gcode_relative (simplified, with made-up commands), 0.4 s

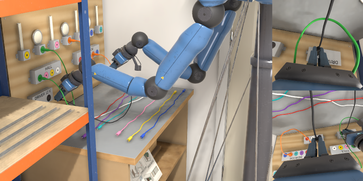R 581 24 200, 71 0 -71, 0 100 -1, 11. L 749 211 112, 71 1 -71, 0 100 1, 11. Base. Camera -216 1583 690, 37 -87 -32, -92 -39 -2

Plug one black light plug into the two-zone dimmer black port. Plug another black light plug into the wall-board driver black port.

T1 G91 G1 X0.0 Y0.0 Z0.0 A0.0 B0.0 C0.0 S0.0
T2 G91 G1 X2.3 Y0.3 Z0.3 A0.0 B0.0 C0.0 S0.0
